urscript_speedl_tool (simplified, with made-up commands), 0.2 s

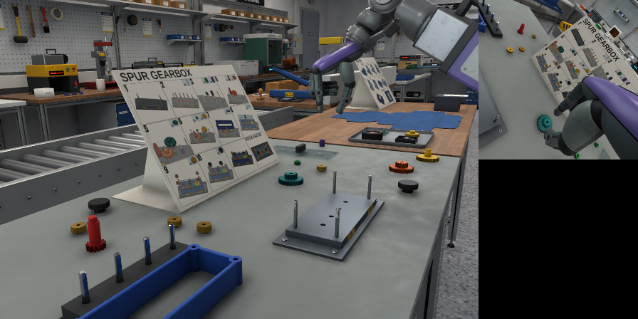R 184 106 826, 0 100 1, -100 0 7, 10, tips 15 26 122, 15 65 123, 7 36 87, -9 32 78, -18 32 71. Base. Camera 1137, -1 25 97, 100 2 0

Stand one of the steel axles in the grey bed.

speedl(in_tool([0.195, 0.016, 0.055, -0.02, -0.02, -0.63]), a=5)
rq_move(233)
set_thumb([0.000, -0.011, 0.000])
set_index([0.000, 0.000, 0.000])
set_middle([0.000, 0.000, 0.000])
set_ring([0.000, 0.000, 0.000])
set_little([0.000, 0.000, 0.000])
set_base([0.000, 0.000, 0.00])
